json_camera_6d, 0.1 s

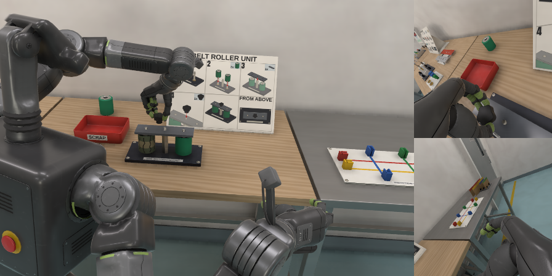R 163 132 673, -4 -8 100, 100 5 5, 81, tips 15 -2 124, 23 92 126, 6 96 125, -10 40 66, -21 39 60. L -153 -74 1109, -4 87 50, 82 32 -48, 28, tips 15 -24 124, 24 -67 125, 6 -68 125, -10 -43 56, -22 -42 51. Base. Camera 643, 5 -87 -49
{"right": {"position": [0.163, 0.132, 0.673], "rotation": [0.054, -0.995, -0.081, 0.998, 0.050, 0.047], "gripper": 0.081, "thumb": [0.015, -0.002, 0.124], "index": [0.023, 0.092, 0.126], "middle": [0.006, 0.096, 0.125], "ring": [-0.010, 0.040, 0.066], "little": [-0.021, 0.039, 0.060]}, "left": {"position": [-0.153, -0.074, 1.109], "rotation": [0.575, -0.386, 0.721, 0.817, 0.319, -0.481], "gripper": 0.028, "thumb": [0.015, -0.024, 0.124], "index": [0.024, -0.067, 0.125], "middle": [0.006, -0.068, 0.125], "ring": [-0.010, -0.043, 0.056], "little": [-0.022, -0.042, 0.051]}, "base": [0.000, 0.000, 0.000]}

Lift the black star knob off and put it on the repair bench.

{"right": {"position": [0.162, 0.132, 0.673], "rotation": [0.052, -0.995, -0.080, 0.998, 0.049, 0.046], "gripper": 0.070, "thumb": [0.015, 0.004, 0.124], "index": [0.023, 0.088, 0.126], "middle": [0.006, 0.091, 0.125], "ring": [-0.010, 0.040, 0.066], "little": [-0.021, 0.039, 0.060]}, "left": {"position": [-0.205, -0.075, 1.103], "rotation": [0.708, -0.325, 0.627, 0.705, 0.380, -0.599], "gripper": 0.013, "thumb": [0.016, -0.042, 0.120], "index": [0.023, -0.060, 0.123], "middle": [0.006, -0.059, 0.123], "ring": [-0.010, -0.043, 0.055], "little": [-0.021, -0.041, 0.051]}, "base": [0.000, 0.000, 0.000]}
